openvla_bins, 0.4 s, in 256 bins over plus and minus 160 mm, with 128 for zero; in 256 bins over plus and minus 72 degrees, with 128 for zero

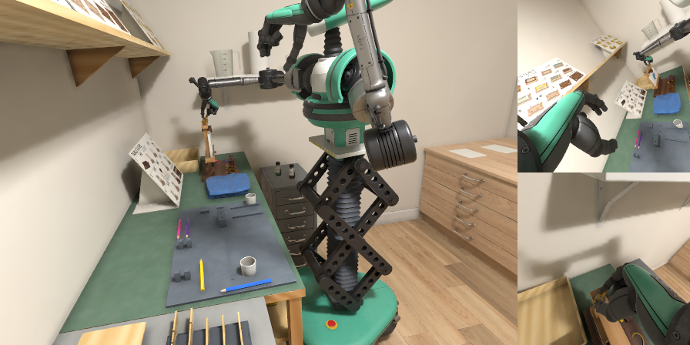R -300 -319 1671, -38 76 53, 60 -23 77, 6, tips 15 32 124, 16 62 125, 6 44 75, -10 40 66, -21 39 60. L 42 -272 708, -30 73 62, 67 62 -41, 57, tips 15 -11 124, 23 -83 126, 6 -82 126, -10 -40 66, -21 -39 59. Base. Camera 1315, -8 -94 -34

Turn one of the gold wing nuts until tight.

128 126 127 128 132 130 12 127 128 128 128 128 128 128 128 128 128 128 128 128 128 128 128 128 128 128 128 128 151 128 128 128 128 128 128 128 128 128 128 128 128 128 128 128 128 128 128
